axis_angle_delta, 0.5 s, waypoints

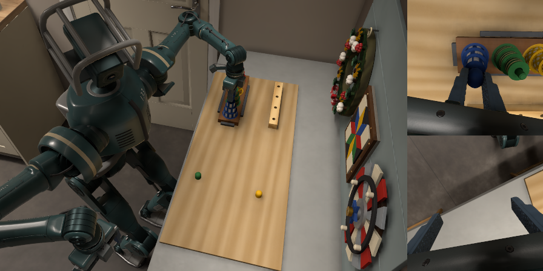R 291 -389 240, 0 0 -100, 0 100 0, 110. L 288 410 138, -1 0 -100, -4 100 0, 23. Base. Camera 660 -532 1121, -30 56 -78, 88 48 0

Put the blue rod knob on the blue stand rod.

right position: 0.0 0.0 0.0
left position: 0.0 0.0 -0.7; rotation: -0.16 -0.19 -0.97 0.3; gripper: 3.6
